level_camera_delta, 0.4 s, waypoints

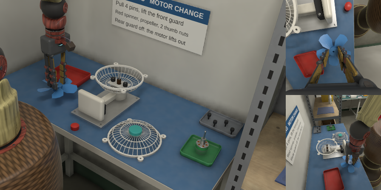R -250 676 1102, 0 100 -1, -63 -1 -77, 33. Base. Camera 1565, 5 54 84, 100 -9 0

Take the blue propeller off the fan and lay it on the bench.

R499550499501500500467 B500500500
